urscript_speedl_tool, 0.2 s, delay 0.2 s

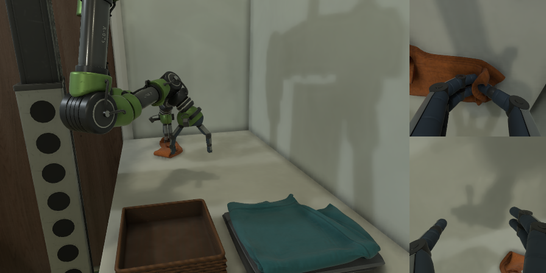R -56 348 1025, 0 100 0, -100 0 4, 112, tips 0 -65 145, 12 64 147, -12 64 147. L -201 453 1481, 2 100 -5, -32 6 95, 0, tips 0 8 141, 12 -9 144, -12 -9 144. Base. Camera 469, -1 28 96, 100 3 0

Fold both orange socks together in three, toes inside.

speedl(in_tool([0.001, 0.001, -0.001, 0.00, 0.00, 0.00]), a=5) # right
rq_move(29) # right
set_thumb([0.000, 0.000, 0.000]) # right
set_index([0.000, 0.000, 0.000]) # right
set_middle([0.000, 0.000, 0.000]) # right
speedl(in_tool([-0.003, -0.010, -0.005, 0.00, 0.00, 0.00]), a=5) # left
rq_move(255) # left
set_thumb([0.000, -0.009, -0.003]) # left
set_index([0.000, 0.000, 0.000]) # left
set_middle([0.000, 0.000, 0.000]) # left
set_base([0.000, 0.000, 0.00])
